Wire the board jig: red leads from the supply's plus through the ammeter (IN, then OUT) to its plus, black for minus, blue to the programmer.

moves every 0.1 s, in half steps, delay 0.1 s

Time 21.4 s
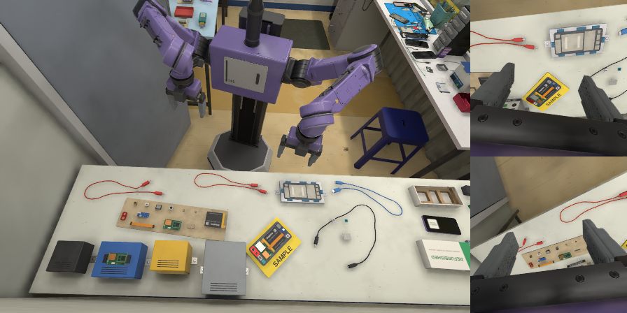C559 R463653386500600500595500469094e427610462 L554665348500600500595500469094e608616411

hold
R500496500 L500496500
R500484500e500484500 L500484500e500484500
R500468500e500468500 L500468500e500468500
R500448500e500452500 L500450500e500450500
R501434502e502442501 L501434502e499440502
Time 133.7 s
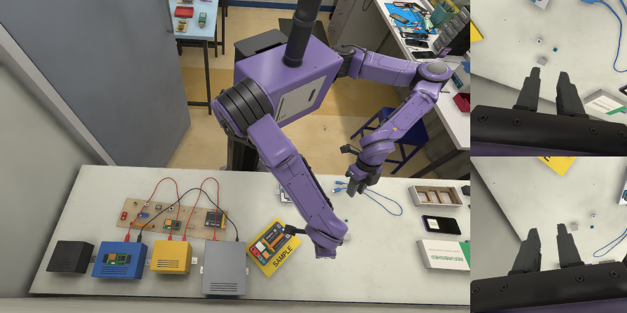C559 R575685282530595500502500600027e504582326 L612685327510595471594500534027e663623401

B500500582
B500500579
B500500575
B500500570
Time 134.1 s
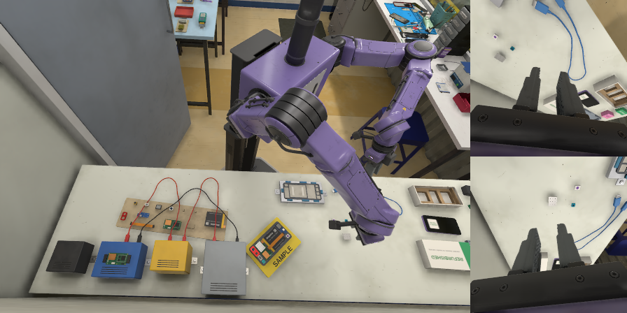C559 R607685293530595507479500598027e528582320 L632685346516595474584500555027e664623430

B500500566
R498500499 B500500560
B500500555
B500500548
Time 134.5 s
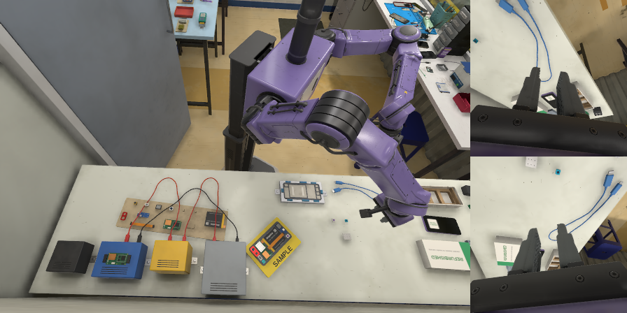C559 R629685308528595512462500592027e547582320 L644685364521595478572500569027e660623453

B500500542
R498500499 B500500535
L499500498 B500500528
B500500521
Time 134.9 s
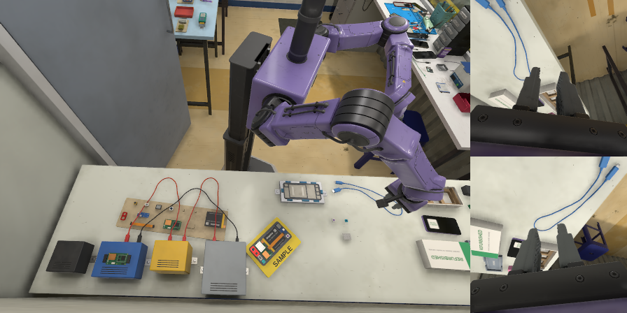C559 R641685318526595515451500587027e560582321 L650685377523595480564500577027e656623468

B500500514
R497500497 L499500496
hold
hold
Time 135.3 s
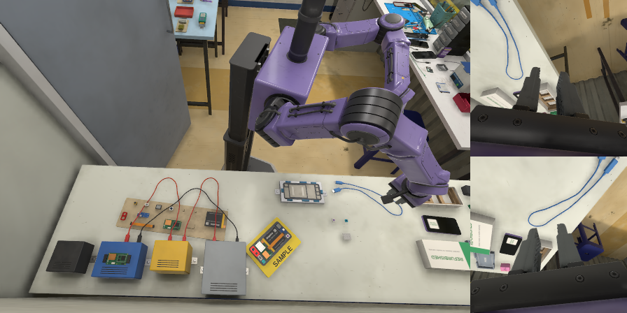C559 R645685322526595516448500586027e564582322 L652685380524595481561500579027e653623473

hold
hold
R501498502 L501498502
hold
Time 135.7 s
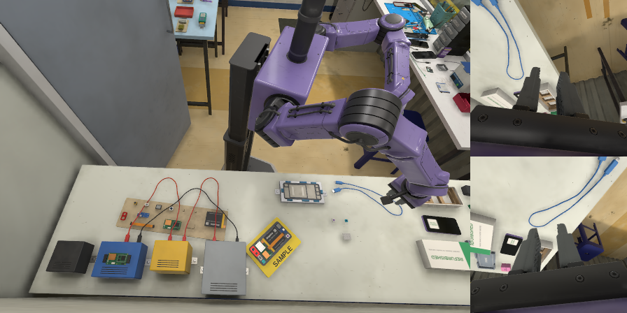C559 R644685321526595516448500586027e564582322 L652685380524595481561500579027e653623472

hold
R500500500
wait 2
R499500502500494500504 L500500500500506500504
R495502505500488500500 L500502500500512500500
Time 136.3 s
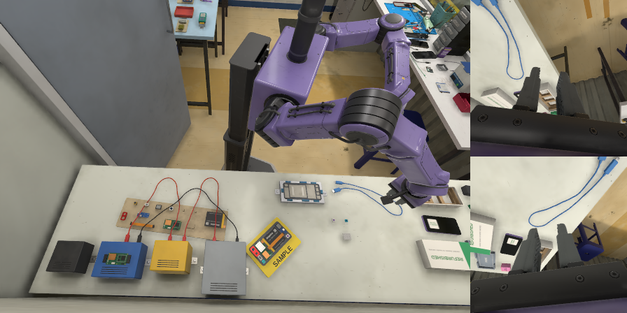C559 R644685321526595516448500586027e564582322 L652685380524595481561500579027e653622472

R492506510500476500500 L498504499500524500500
R487510514500464500500 L498506499500534500500
R486512518500454500500 L498508499500544500500
R484512519500448500500 L498510499500548500500e504532522
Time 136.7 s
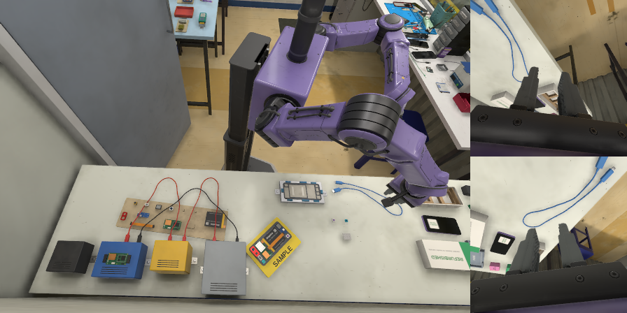C559 R643686323524595519438500578031e563583320 L651686380521595478571500571031e654624473

R482512519500448500500 L496512499500550500500e504536522
R483512521500446500500 L496510499500552500500e503536518
R482514519500446500500 L496510499500552500500
R483514521500446500500 L496510499500552500500
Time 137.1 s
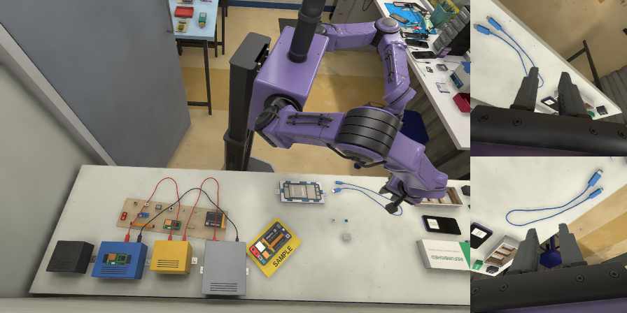C559 R641688326517595525418500557031e563586315 L651687379515595474587500549031e654629477

R482514519500446500500 L496510499500552500500
R480514520500446500500 L496510501500552500500
R480514518500446500500 L496510501500552500500e501530512
R480514518500446500500 L496510501500552500500
